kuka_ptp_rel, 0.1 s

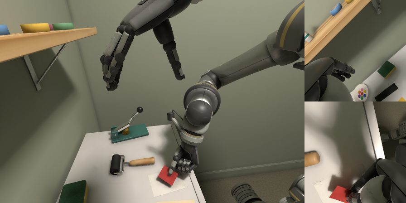R joints 53 45 -62 119 43 -78 -148, 540 -108 31, 71 45 -54, -46 -29 -84, 0, tips 12 35 104, 14 43 105, 6 37 52, -9 35 47, -18 35 42. L joints 118 23 -77 103 68 -97 77, 598 -7 372, 0 0 -100, -100 0 0, 81, tips 13 10 103, 18 -89 104, 3 -90 105, -11 -90 102, -24 -88 86. Torso joints 216. Camera 609 222 445, -7 -89 -45, -99 10 -6

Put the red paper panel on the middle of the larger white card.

R: PTP_REL {A1 -0.08, A2 0.00, A3 -0.06, A4 -0.02, A5 -0.11, A6 0.09, A7 0.04}
R: GRIP(0.2)
R: SET_thumb({thumb_x 0.9, thumb_y 0.4, thumb_z 0.4})
